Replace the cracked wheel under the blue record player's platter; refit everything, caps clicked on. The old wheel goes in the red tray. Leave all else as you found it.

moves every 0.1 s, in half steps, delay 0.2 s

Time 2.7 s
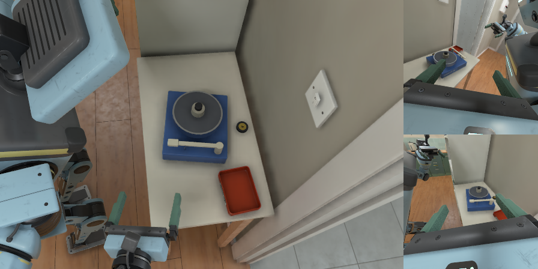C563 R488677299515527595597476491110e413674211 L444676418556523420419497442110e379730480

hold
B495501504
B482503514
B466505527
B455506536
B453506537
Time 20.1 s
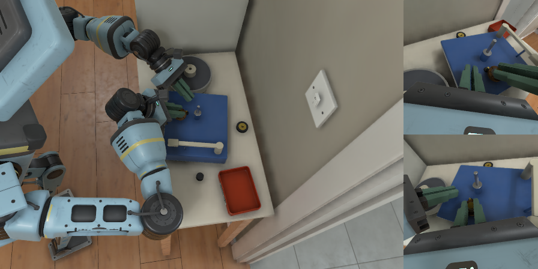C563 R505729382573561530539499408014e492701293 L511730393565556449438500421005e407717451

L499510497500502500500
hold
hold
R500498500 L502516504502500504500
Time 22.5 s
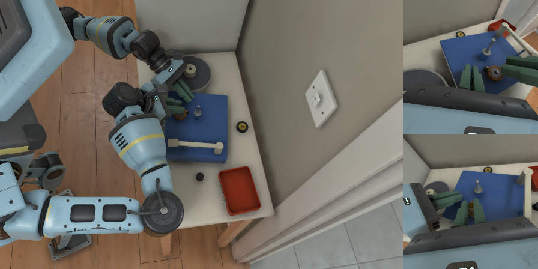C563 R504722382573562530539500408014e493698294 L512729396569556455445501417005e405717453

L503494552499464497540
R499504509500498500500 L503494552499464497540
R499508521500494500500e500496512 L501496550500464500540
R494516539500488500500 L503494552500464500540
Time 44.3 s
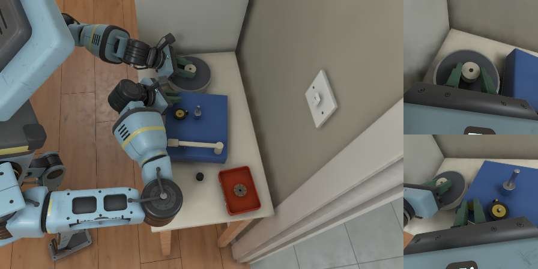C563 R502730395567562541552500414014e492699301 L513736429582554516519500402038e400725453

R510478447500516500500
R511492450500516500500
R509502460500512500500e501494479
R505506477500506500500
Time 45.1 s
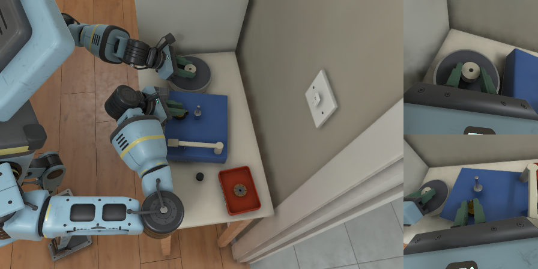C563 R505726382573562531539500408014e493697294 L513736429582554516519500402038e400725453

hold
R500502500
R500506500
R500508500
R500510500
R500510500
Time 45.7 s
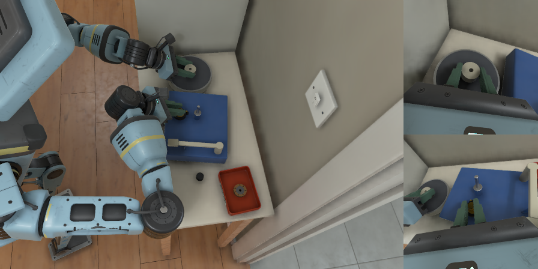C563 R505727382573562531539500408014e493697293 L513736429582554516519500402038e400725453

R500510500
hold
hold
R502512501498498503500
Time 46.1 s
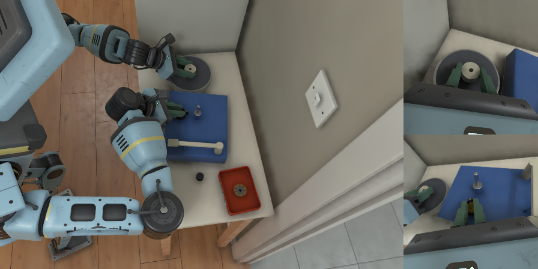C563 R505728382573561531539500408014e493698293 L513736429582554516519500402038e400725453

R503524502497498505500
R505536503496500507500
R505546503495500508500
R507552504495500511500
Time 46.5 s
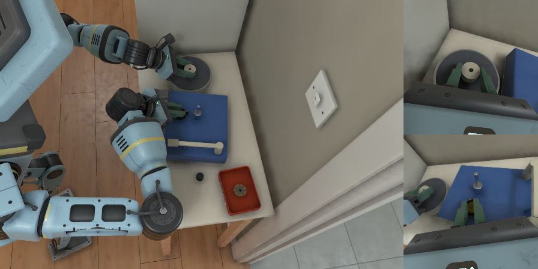C563 R505729382573562531539500408014e493698293 L512736428582554516519500402038e400725453

R507554504
R507556504
R507552504
R505538503496498507500
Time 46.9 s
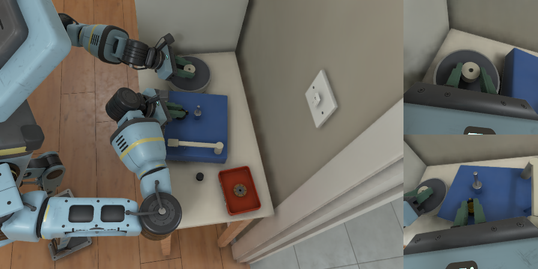C563 R505729382573562530538501408014e492699293 L512736428582554516519500402038e400725453

R503520502497498505500
R502508501498498503500
R499498502500500500500
R499496502
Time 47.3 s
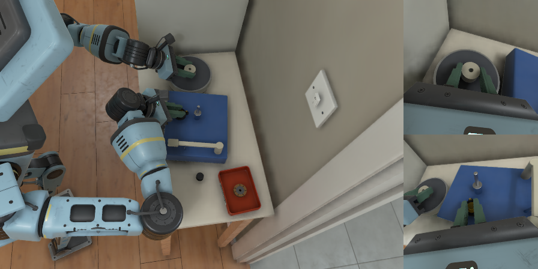C563 R505729382572562531539500408014e493699293 L513736429582554516519500402038e400725453

hold
hold
R499498502501498498518
hold
R500502500500500500500 L500490500
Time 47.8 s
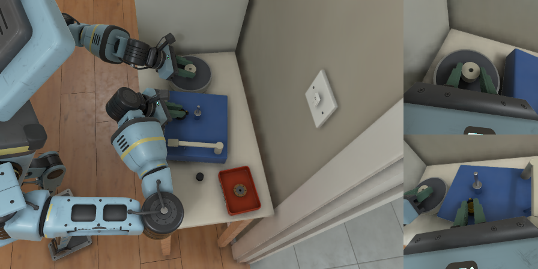C563 R505729382572562530539500408014e493699293 L513736429582554516519500402038e400725453

R501502498 L500476500500502500500
R500494496 L501452498500506500500
R502482489e502484489 L499432497501510498500
R508470477500498500500e503474473 L499412497501514498500
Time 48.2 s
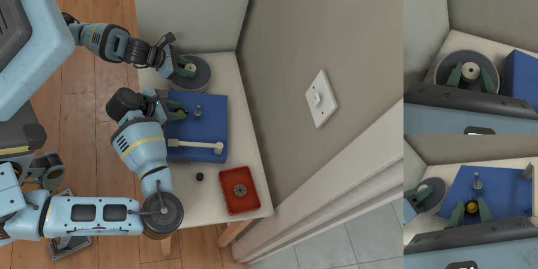C563 R505729382572562531539500408032e493699293 L513733429582555515518500402038e401722454

R513464461500496500500 L500402496498518499500
R522458440500494500500 L502404485498520499500
R527456425500492500500 L504416474500520500500
R531464415500490500500 L506438454500520500500
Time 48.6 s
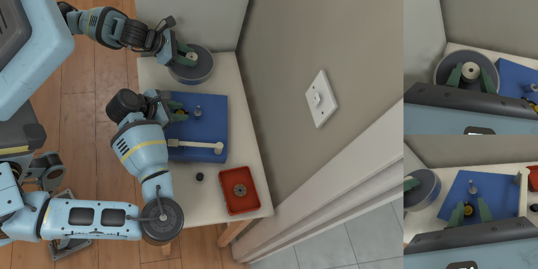C563 R507722376572562532541500409032e493694283 L513714428584554505507500400038e403712457

R531474411500490500516 L507458433500520500500
R533486407500492500500e458482383 L511480412500520500500e529484473
R533496407500492500500 L512494399501520498500e532490466
R529512417500492500500 L511500393499520497500
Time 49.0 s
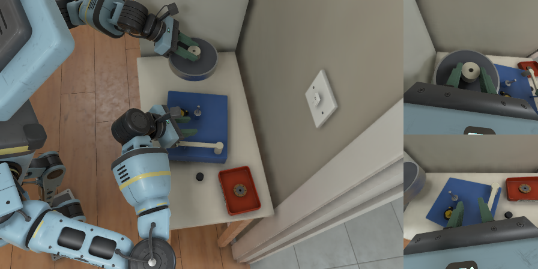C563 R514715357570561537547500412047e486690258 L514703416583555493491500400038e409706454

R524530430499492502500 L510504395500520500500
R520554446500490500500 L510514402500520500500
R515570462500492500500 L511522412500520500500
R508578477500492500500 L507530433500516500500
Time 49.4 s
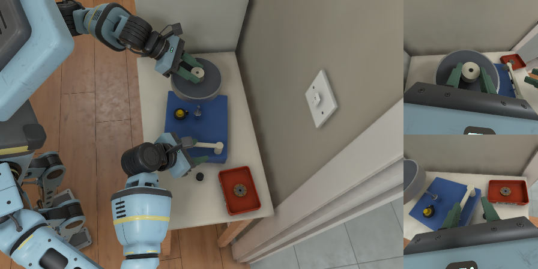C563 R520719341567562541552500415048e475690240 L517703394582554480476500403038e416706445

R504572486500494500500 L503528454498510499500
R501554491500496500500 L501524477
R500532496 L499514490500502500500
R499516497500498500500 L499506497
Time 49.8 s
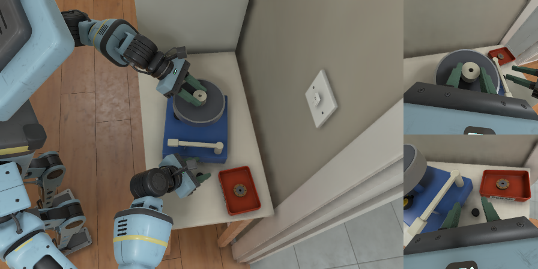C563 R521735336565562545557500418048e471693235 L518710381579554472467500406038e418709439

R500504500
hold
hold
hold
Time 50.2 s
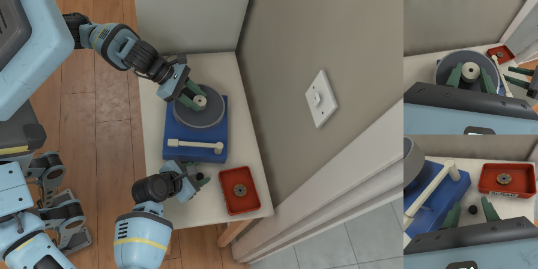C563 R522737335564562546558500418048e471693235 L518711380579554472466500406038e418710439

R499506502500500500489 L500502500
R499512502 L500504500
R500520500 L500508500
R502526501 L498512499
R500526500 L498522499
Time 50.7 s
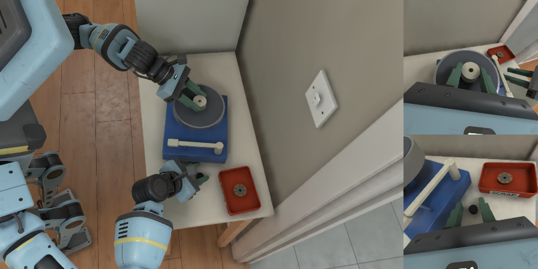C563 R521739336564562546558500419037e471694235 L518712380579554472466500406038e418710439

R499522502 L500534500
R500516500 L500536500
R500510500500500500463 L500534500
L498522499
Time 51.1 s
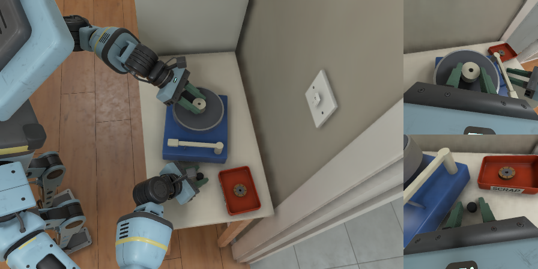C563 R522744336564562546558500418037e471696236 L518717380579554472466500406038e416714439

L500514500
hold
hold
L500504500
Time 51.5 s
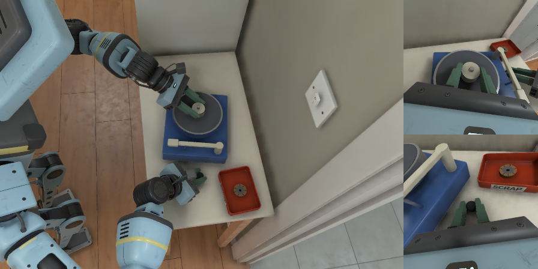C563 R522745336564562546558500418021e472696236 L518722380579554472466500406038e415716439

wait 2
R500490500 L500502500500500500518
R499478502 L500500500
R498456506500496500500e501480498
R499434509500492500500e500470496
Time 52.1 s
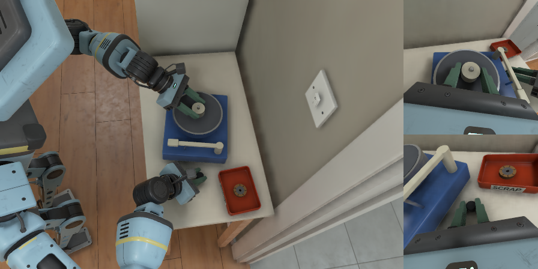C563 R522743336564562545558500418021e471695236 L518722380579554472466500406056e415716439

R500416512500490500500 L496492502
R499408516500488500500 L491484504
R496414528500488500500 L477474509
R495430544500488500500 L463468514
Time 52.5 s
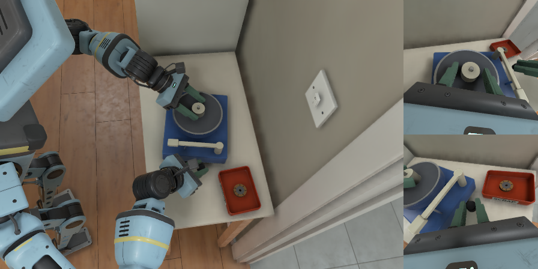C563 R521726338561561550563500423021e472690235 L517720380579554472466500406056e415716440

R496454566500488500500 L447466520
R495472582500488500500 L436468523e471492546
R494484596500486500500 L428470527499500502500
R492492602500486500500 L425472528
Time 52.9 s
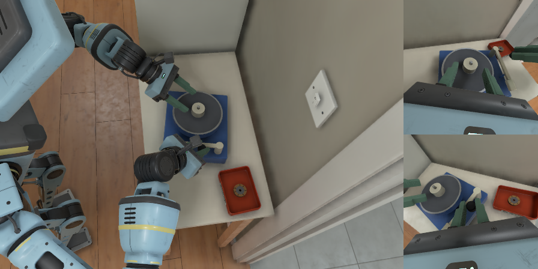C563 R520715351556562555570500429021e479688245 L506713384579554472466501406056e411714447

R493496600500488500500e543502585 L429478526
R494498596501490498500e536498585 L438480522
R494498579501490498500 L457486515
R496502559500492500500 L474492507
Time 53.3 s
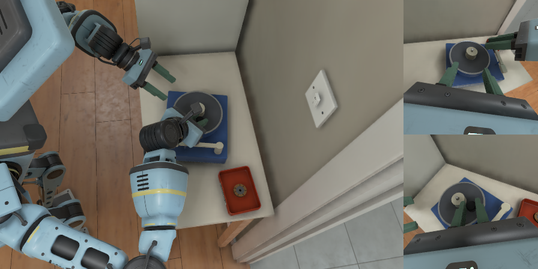C563 R519714373551562560577500436021e489689263 L491708390579554472467500406056e403714457

R498504532500496500500 L489496502
R499504516
L500500500
hold
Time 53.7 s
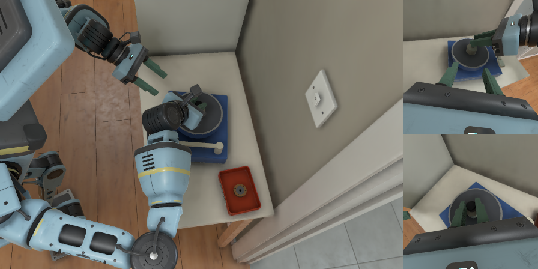C563 R518714382548562562579500439021e491689271 L488706391579554472466500406056e401714459

hold
R500504500
R502506501
R502508501
R500508500
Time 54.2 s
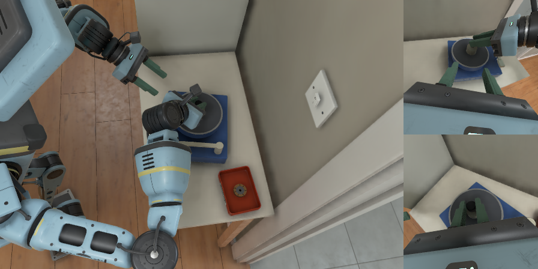C563 R518715382548562562579500439021e491690271 L488707391579554472466500406056e401714459

R500510500
R500512500
hold
hold
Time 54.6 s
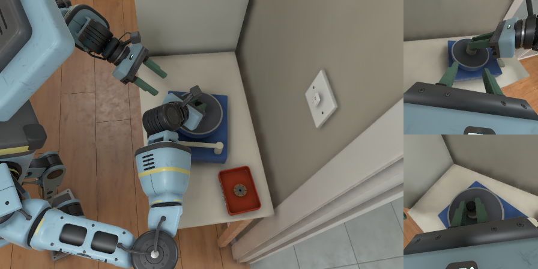C563 R518717382548562562579500439021e491691271 L488707391579554472466500406056e401714459

R502512501499500502500
R503524502495500504500
R505536503494500506500
R505548503491500506500
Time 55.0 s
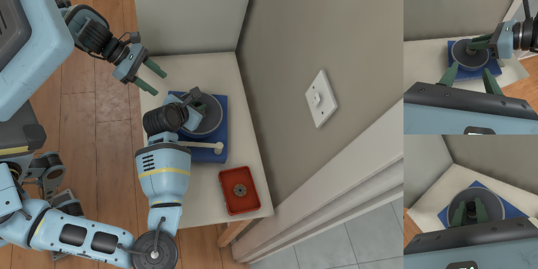C563 R518717382548562562579500439021e491691271 L487706391579554472466500406056e401714458

R507552504
R507554504490500508500
R507556504
R507552504491500506500
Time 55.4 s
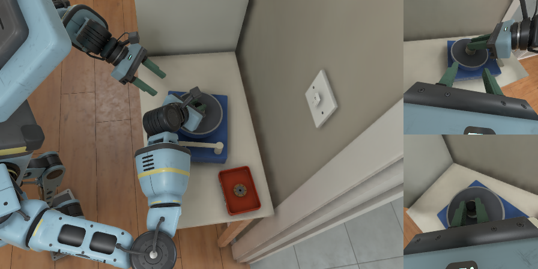C563 R518718382548562562579500439021e491692271 L487706390579554472466500406056e401714458

R505538503494500506500e501502506
R503520502496500502500e501496503
R502508501497500501500
R500498500500500500500
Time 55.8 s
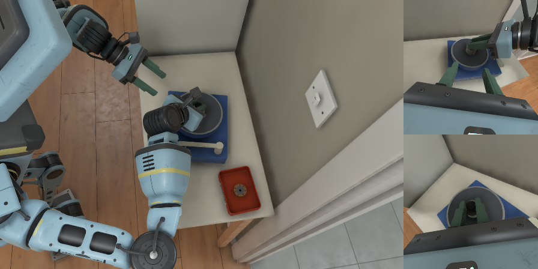C563 R518718382548562562579500439021e491691271 L487706391579554472466500406056e401714459

R500496500
hold
hold
hold
R500498500500500500539
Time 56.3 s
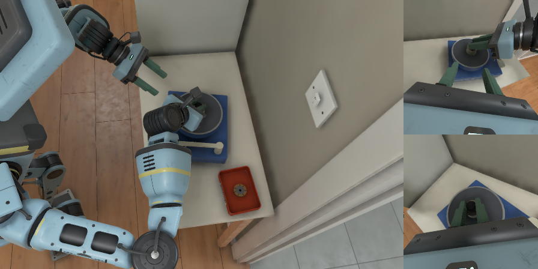C563 R518718382548562562579500439021e491691271 L488707391579554472466500406056e401714459

R500500500
hold
R500502500
R498496499
R494488494
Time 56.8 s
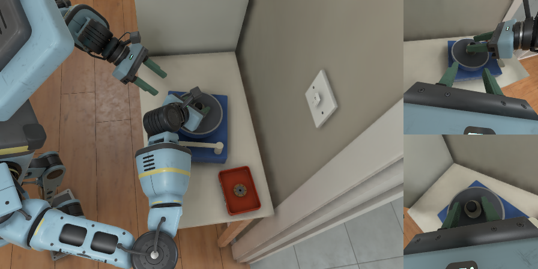C563 R518717382548562562579500439060e491691271 L488706391579554472466500406056e401714458

R490476486
R483466478
R474460467
R464460456
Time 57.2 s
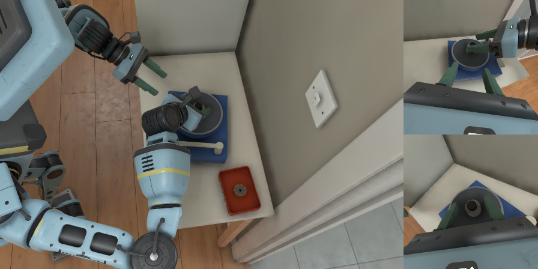C563 R517714380548562562579500439060e490689268 L488707391579554472466500406056e401714458

R458462447e482474453
R457468441
R459472445
R464476453
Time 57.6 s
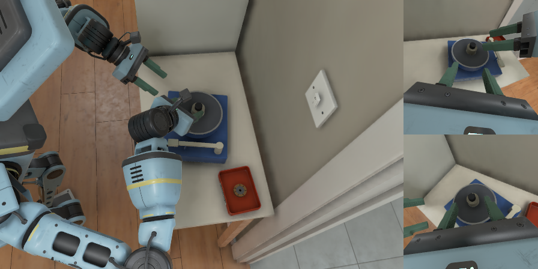C563 R509705370548562562579500439060e487684258 L488706391579554472466500406056e401714459

R474482467
R484490480
R493496493
hold
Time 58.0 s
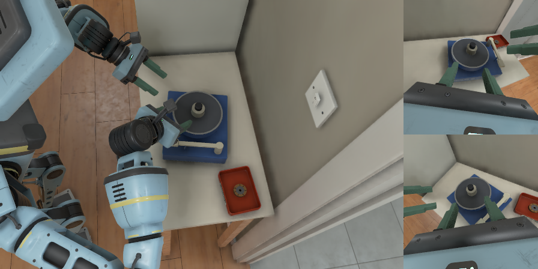C563 R502700361548562562579500439060e483683251 L488707391579554472466500406056e401714459

hold
hold
hold
hold
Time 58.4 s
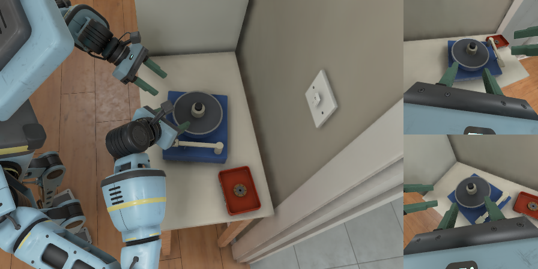C563 R501700360548562562579500439060e483683251 L488707391579554472466500406056e401714459

hold
hold
hold
hold
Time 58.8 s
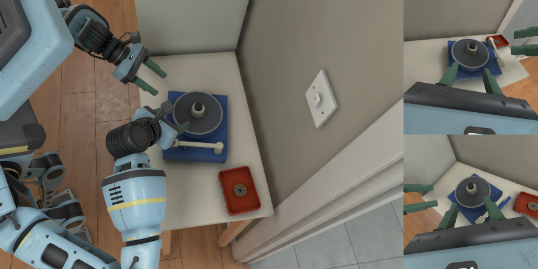C563 R501700361548562562579500439060e483683251 L488707391579554472466500406056e401714459

hold
hold
hold
hold
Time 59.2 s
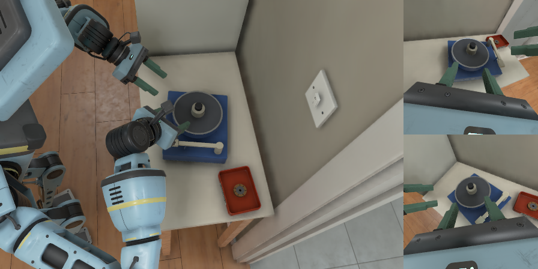C563 R501700361548562562579500439060e483683251 L488707391579554472466500406056e401714459

done
